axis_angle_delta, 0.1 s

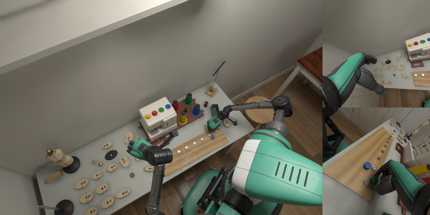R 332 -332 22, 0 -1 -100, 34 94 -1, 12, tips 15 28 125, 15 65 126, 6 44 74, -10 40 66, -21 39 60. L 463 206 617, 0 0 -100, -100 0 0, 96, tips 15 12 123, 21 -106 124, 4 -106 125, -13 -107 122, -28 -104 102. Base. Camera 218 357 1507, 32 -36 -88, -79 -61 -4

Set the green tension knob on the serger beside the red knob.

right position: 0.0 0.0 0.0; gripper: 0.0; thumb: 0.1 1.2 -0.4; index: 0.2 -1.4 -0.5; middle: 0.0 0.0 -0.3; ring: 0.0 0.0 -0.3; little: 0.1 0.0 -0.3
left position: 0.0 0.0 0.0
base: 0.0 0.0 0.0
